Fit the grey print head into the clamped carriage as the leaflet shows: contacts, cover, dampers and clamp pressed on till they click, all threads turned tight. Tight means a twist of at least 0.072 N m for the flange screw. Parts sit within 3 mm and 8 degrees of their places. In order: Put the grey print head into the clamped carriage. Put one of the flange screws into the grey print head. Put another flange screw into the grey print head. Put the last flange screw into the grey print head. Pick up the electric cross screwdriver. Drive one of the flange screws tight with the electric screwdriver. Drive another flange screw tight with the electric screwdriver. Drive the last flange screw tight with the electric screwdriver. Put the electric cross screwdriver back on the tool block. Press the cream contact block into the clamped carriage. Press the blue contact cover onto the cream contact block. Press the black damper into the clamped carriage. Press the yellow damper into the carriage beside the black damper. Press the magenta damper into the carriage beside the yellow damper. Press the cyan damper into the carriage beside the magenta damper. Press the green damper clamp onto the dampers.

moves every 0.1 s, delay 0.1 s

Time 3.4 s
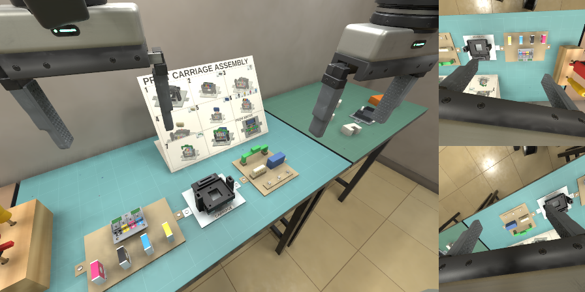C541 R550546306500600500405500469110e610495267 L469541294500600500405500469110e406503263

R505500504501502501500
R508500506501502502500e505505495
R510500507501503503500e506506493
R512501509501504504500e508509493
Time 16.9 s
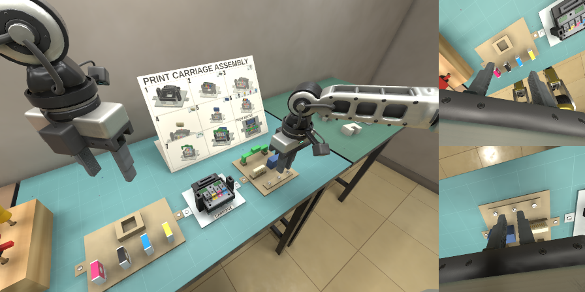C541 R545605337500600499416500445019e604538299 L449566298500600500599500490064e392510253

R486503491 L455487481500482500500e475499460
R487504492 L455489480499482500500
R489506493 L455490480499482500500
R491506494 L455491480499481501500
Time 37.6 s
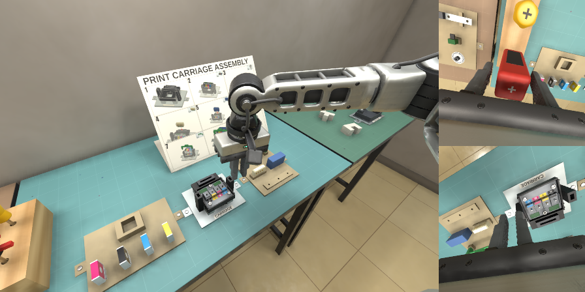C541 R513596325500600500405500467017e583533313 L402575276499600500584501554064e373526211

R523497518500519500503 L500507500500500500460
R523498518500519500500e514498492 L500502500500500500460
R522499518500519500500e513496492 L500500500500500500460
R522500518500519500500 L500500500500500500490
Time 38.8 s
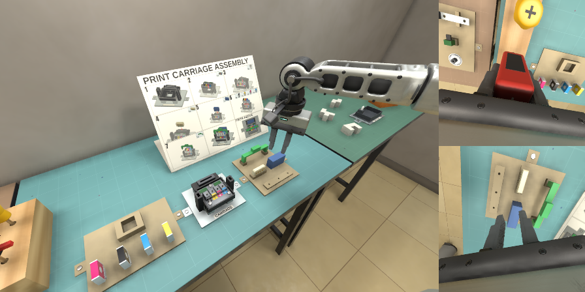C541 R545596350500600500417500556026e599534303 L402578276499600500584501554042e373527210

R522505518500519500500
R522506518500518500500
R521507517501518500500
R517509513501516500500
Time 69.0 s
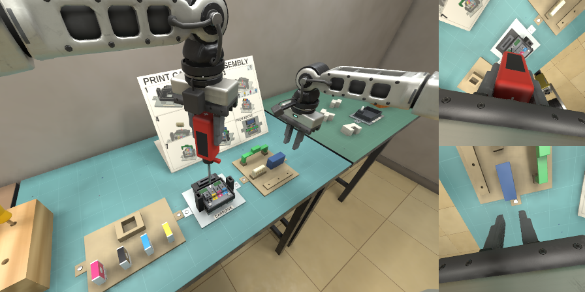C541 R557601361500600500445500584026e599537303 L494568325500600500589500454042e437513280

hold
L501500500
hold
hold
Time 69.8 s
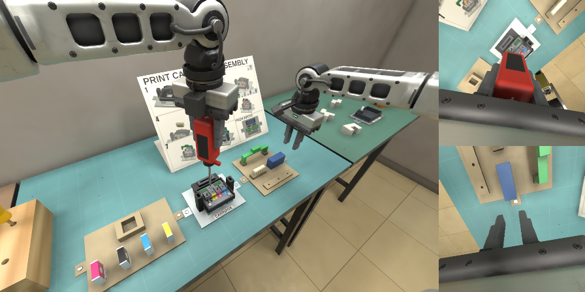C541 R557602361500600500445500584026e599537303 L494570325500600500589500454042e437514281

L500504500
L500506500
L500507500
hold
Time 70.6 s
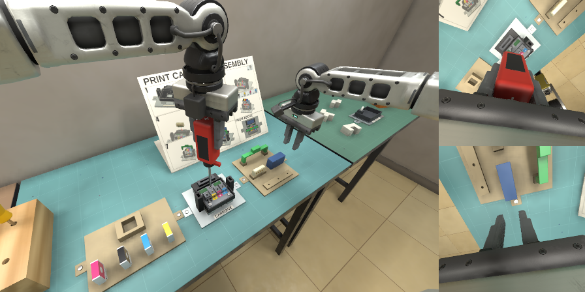C540 R557602361500600500445500584026e599537303 L494570325500600500589500454042e437514281

hold
hold
hold
hold
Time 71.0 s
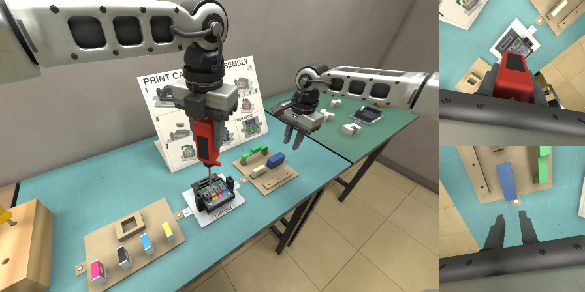C540 R557602361500600500445500584026e599537303 L494570325500600500590500456042e437514281

hold
hold
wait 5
L500497500
L499489500
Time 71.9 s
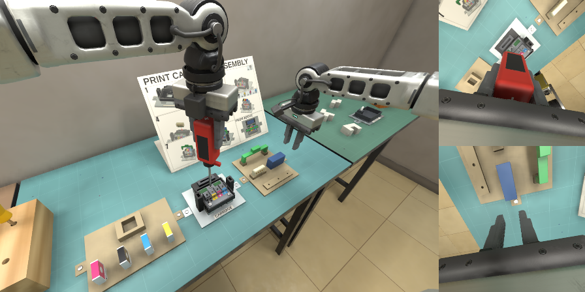C540 R557602361500600500445500584026e599537303 L494570325500600500589500455042e437514281

L495479497500499500500
L488470493500496500500
L473470485500491501500
L461483480500487501500
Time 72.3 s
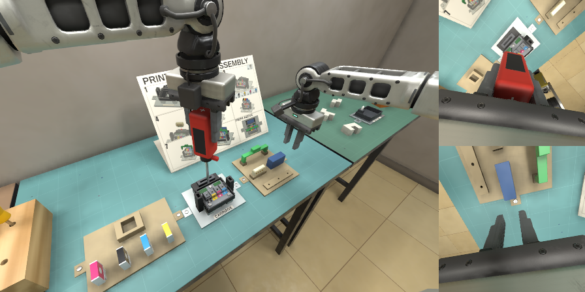C540 R557601361500600500445500584026e599537303 L490562323500600500591500459042e431509278

L454487477499485500500e455486477
L452490474499484500500
L452492473500484500500
L451494474500485500500
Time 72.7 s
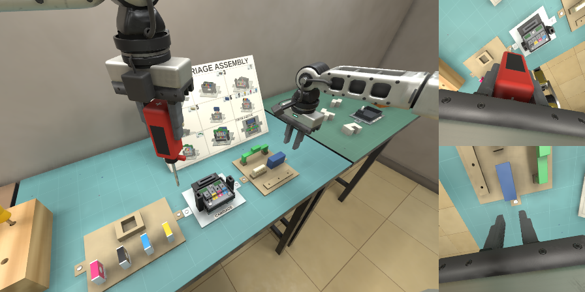C541 R557601361500600500445500584026e600536303 L473557314500600500598500478042e416504269

L451495475499485500500
L451496474499484501500
L451496474499484501500
L451497474499484500500e467505459
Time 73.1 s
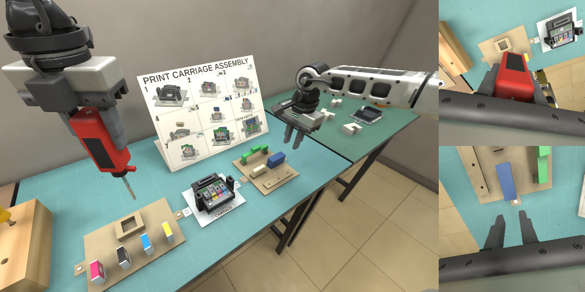C541 R557601361500600500445500584026e600536303 L449554301500600500600500504042e393504250

L451499474500484500500e470507457
L451499474500485500500e473511457
L451500474499485500500e476515457
L451501474499484500500e480517458
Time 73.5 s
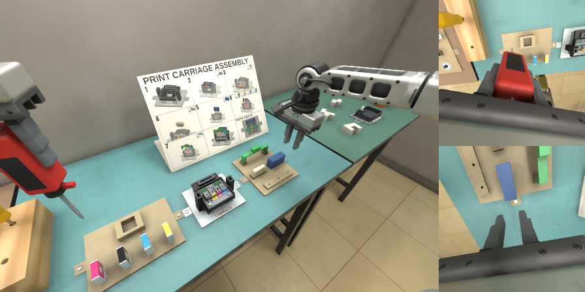C541 R557601361500600500445500584026e600536303 L427553290500600500596500527042e381509231

L452503475500484501500
L454505476500485501500
L463510480499488500500
L474513486499491500500
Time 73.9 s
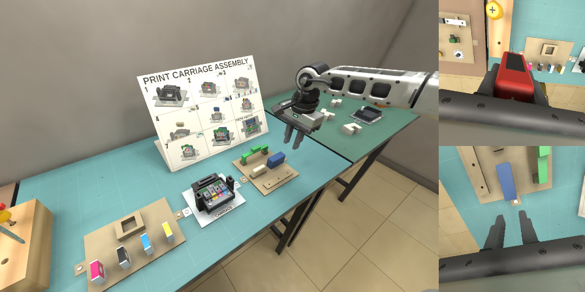C541 R557601361500600500445500584026e600536303 L407555279500600500587500548042e375519215

L486509493
hold
hold
hold
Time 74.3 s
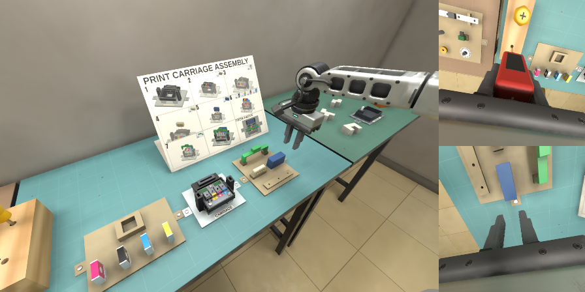C541 R557601361500600500445500584026e600536303 L402559276500600500585500553042e374521212

L500504500500499500500
L499509501
L499513501
L500515500501500500500
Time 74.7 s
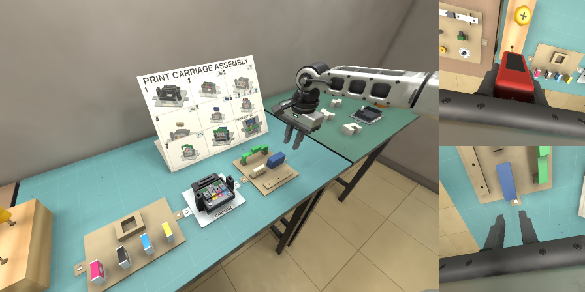C541 R557601361500600500445500584026e600536303 L401562276500600499584500554042e374522211

L500521500
L500526500
L500524500
L500518500
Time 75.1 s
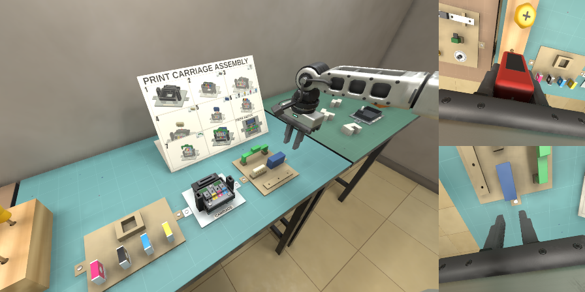C541 R557601361500600500445500584026e600536303 L401572276500600500584500554042e373526210

L500512500
L500509500
L500504500
hold
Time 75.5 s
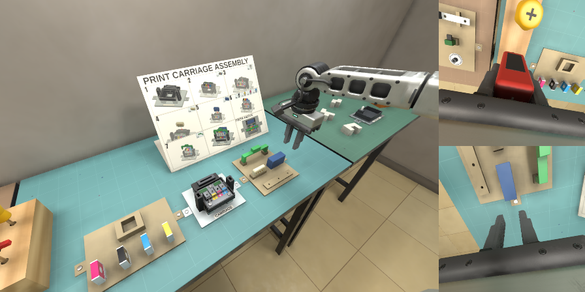C541 R557601361500600500445500584026e600536303 L402577276500600500584500554042e373527210

L500499500
hold
L500500500500500500520
hold
hold
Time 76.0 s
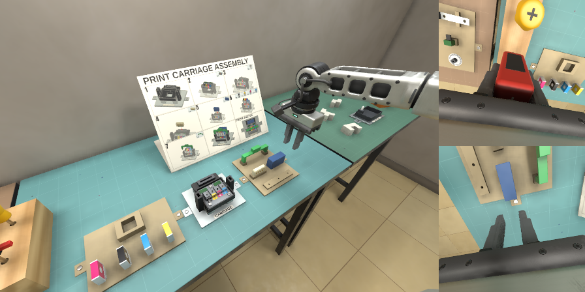C541 R557601361500600500445500584026e599536303 L401578276500600500584500554056e373527210

hold
hold
hold
R488499492 L500484500e501493500
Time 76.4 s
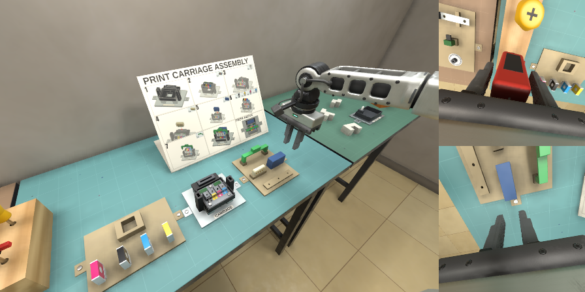C541 R557601361500600500445500584026e599536303 L401578276500600500584500554062e373527210

R475498484 L500468500e502488502
R467498479 L500461500500501500500e502487502
R462501476 L501461500500503500500
R461504475 L507467500500509500500
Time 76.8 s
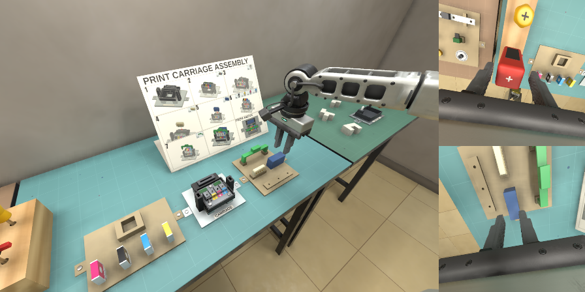C541 R544601352501600500445500584026e597536305 L402562276500600500585500552062e374522211

R463507476 L514475499500516500500
R471511481 L521486499500519500500
R481514488 L526497499499519500497
R491510494 L528505499499519500500
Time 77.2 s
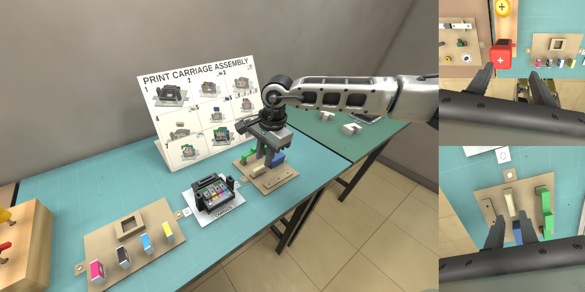C541 R531605344501600500445500584026e593538308 L410555276500600500596500528059e375518215

L527510498500519500500
L526513498501518500500
L524516499500518500495e503496512
L523518499500519500500e503496512
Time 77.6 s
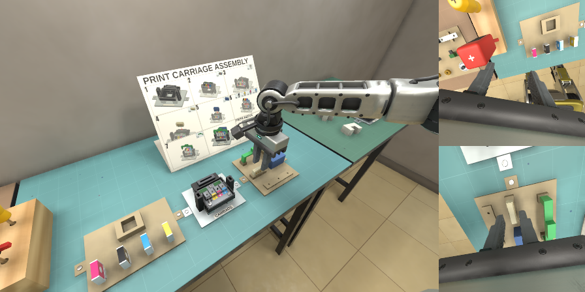C541 R530606343500600500445500584026e592538308 L421560275499600500600501503054e376517219

L522519499500519499500e502499512
L520521499500519499500
L518523499500518500496
L516524499500518500500
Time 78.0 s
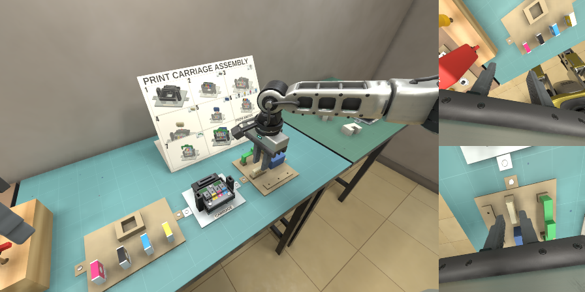C541 R530606343500600500445500584026e592538308 L431570275500600500596500471050e377516227

L515524499500519500500
L513525499500519499500
L512526500500518499500
L510527500500518500500
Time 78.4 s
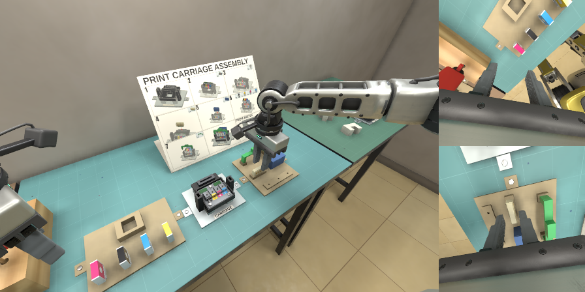C541 R531606343500600500445500584026e592538308 L437581275500600500583500445050e378520233

L508528499500519500500e503507512
L506528499500519500500
L505527500500518500500
L503524500500515500500
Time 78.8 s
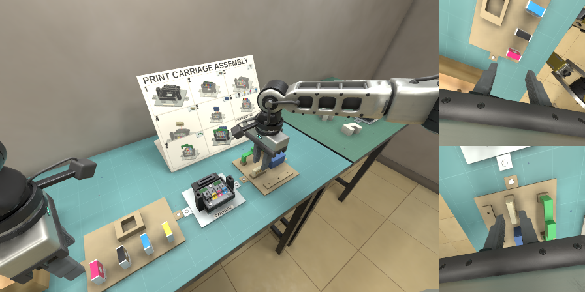C541 R530606343500600500445500584026e592538308 L440592274500600500567500425050e379522237

L501518500501511500500
L500510500501506500500
hold
hold
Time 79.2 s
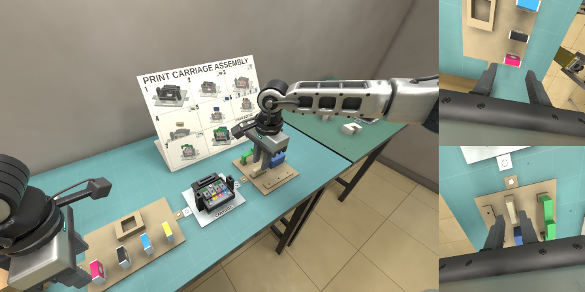C541 R530606343500600500445500584026e592538308 L440599274500600500555500417050e379526240

L500499500500500500500
R500502500
R500511500
R500519500
R500516500
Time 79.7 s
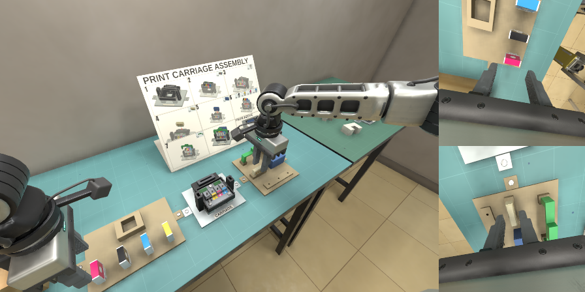C541 R530610343500600500445501584026e592540309 L440599274500600500555500417050e379526240

R500507500
R500502500
hold
hold
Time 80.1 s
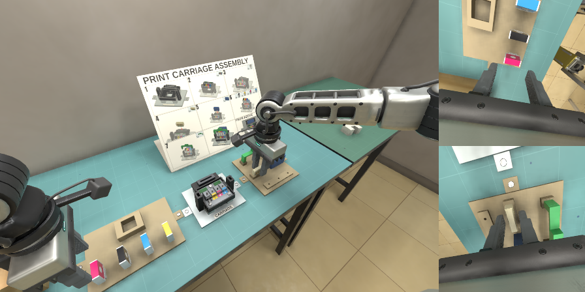C541 R530612343500600500445500584026e591541309 L440599274500600500555500417050e379526240

R500500500500500500475
hold
hold
hold
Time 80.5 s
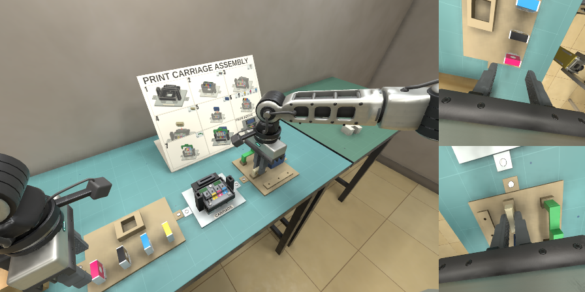C541 R530612343500600500445500584011e591541309 L440599274500600500555500417050e379526240

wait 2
R497487499
R491474497e498488502
R475471492e488487507
R461475487e476490513
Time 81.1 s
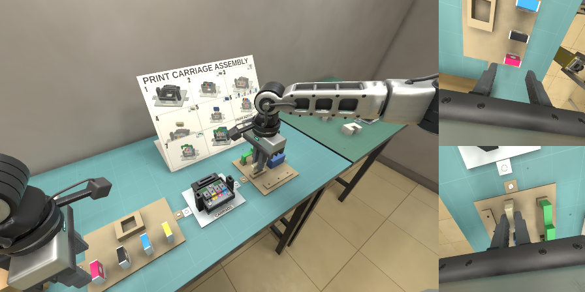C541 R525604341500600500445500584011e589537310 L440599274499600500555500417050e379526240

R453482485e469491515
R449488484
R448493483
R450498484
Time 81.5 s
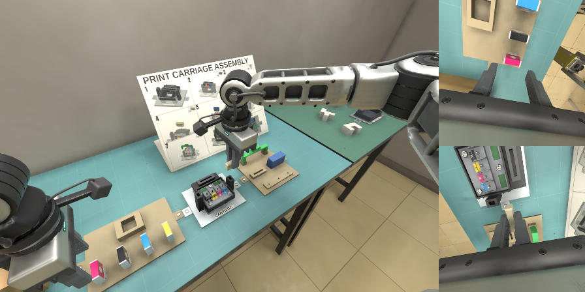C541 R504598334501600500445501584011e573534317 L440599274499600500555500417050e379526240

R461507487
R473512491
R486509496 L500500500
R496504499
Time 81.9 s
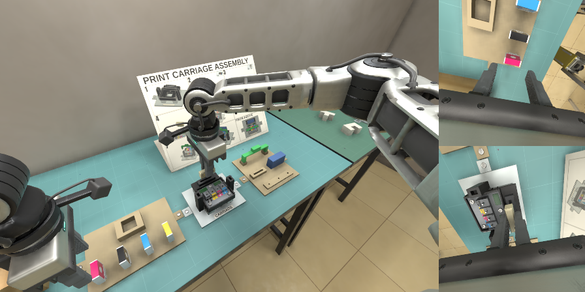C541 R491601330501600500445501584011e562536319 L440599274499600500555500417050e379526240

hold
hold
hold
hold
R500503500
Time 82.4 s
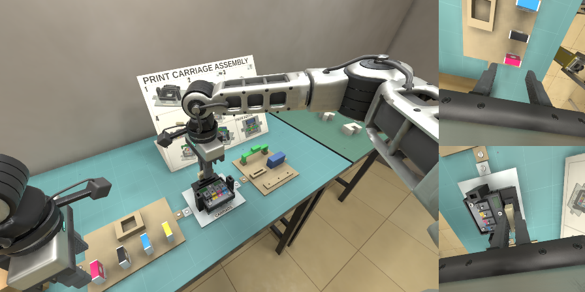C541 R491601330500600500445500584011e561537319 L440599274500600500555500417050e379526240

R500507500501500499500
R500509500
R500509500
R500509500
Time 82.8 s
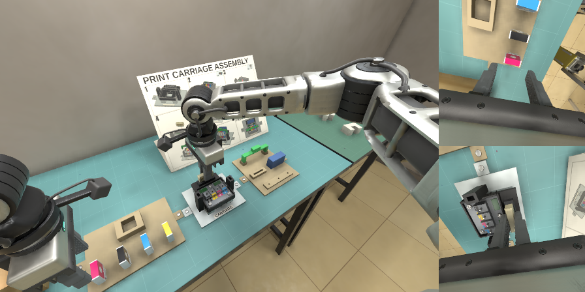C541 R491605330501600501445500584011e561538319 L440599274500600500555500417050e379526240

R500509500
R500512500
R500515500
hold
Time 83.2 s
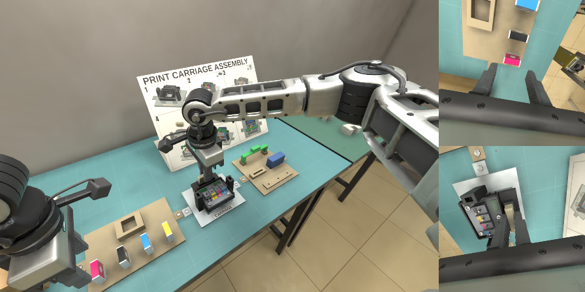C540 R490605330501600501445500584011e560539320 L440599275499600500555501417050e379526241

hold
R500509500
R500503500
R500500500
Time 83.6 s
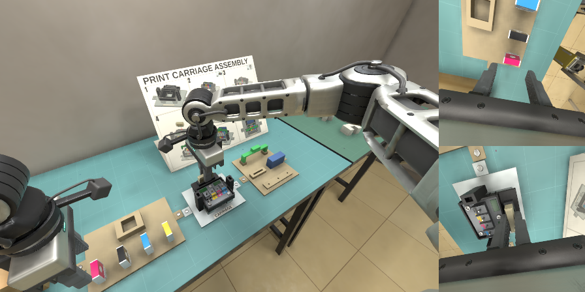C540 R491605330501600501445500584011e561538319 L440599274499600500555500417050e379526240

R500498500
hold
hold
R500500500500500500500
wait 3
R500500500500500500511
hold
hold
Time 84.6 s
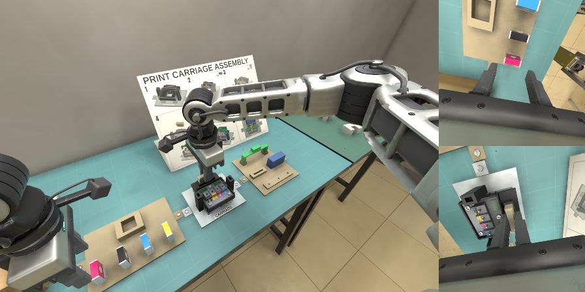C541 R491605330501600501445500584011e561538319 L440599274500600500555500417050e379526240

hold
hold
hold
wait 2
R501484500
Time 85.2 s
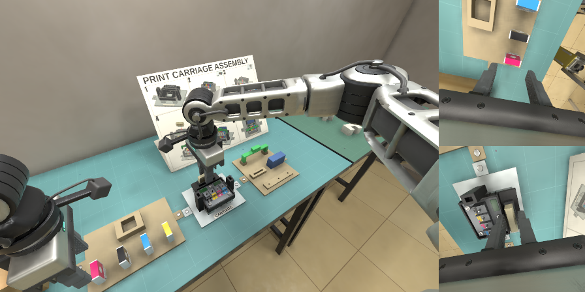C541 R491605330501600501445500584022e561538319 L440599274500600500555500417050e379526240

R505469502500500500503
R520470509
R536480516499500500505
R545490520
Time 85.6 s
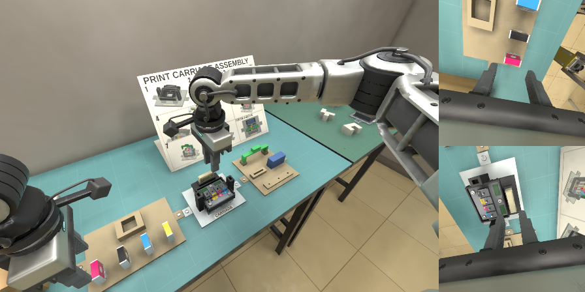C541 R497594333501600501445500584030e565534318 L440599274500600500555500417050e380526240

R547497520500500500507
R548502520
R548505521500500500503
R547507521
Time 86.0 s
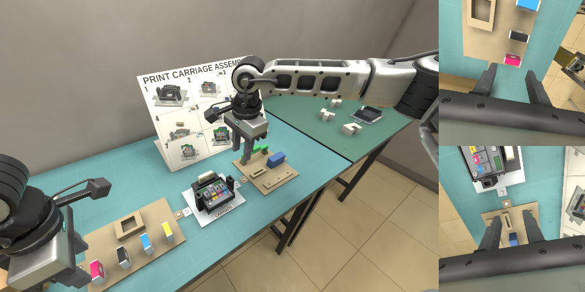C541 R520594343500600500445500584040e585534312 L440599274500600500555500417050e379526240

R546509520
R546513519
R543516519e518504488
R533518515e511503492
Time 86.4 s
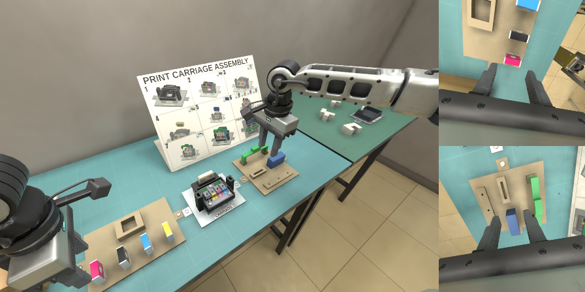C541 R540599352500600500445500584040e596537306 L440599274500600500555500417050e379526240

R522518510
R511512505
hold
hold
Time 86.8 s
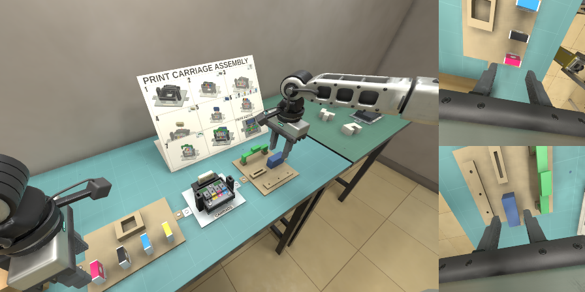C541 R547604355500600500445500584040e597538305 L440599274500600500555500417050e379526240

hold
R500500500
R500501500
R500507499
R500513499
R500515500
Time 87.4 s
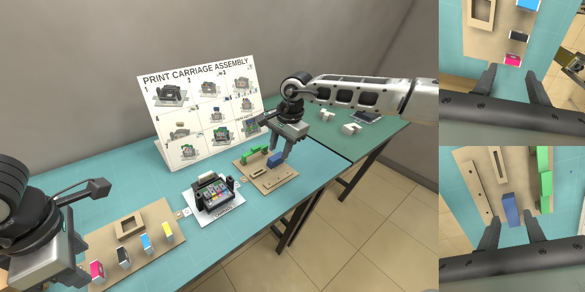C541 R547606354500600500445500584040e597539305 L440599274500600500555500417050e379526240

R499513500
R499509499
R500505500500501500500
hold
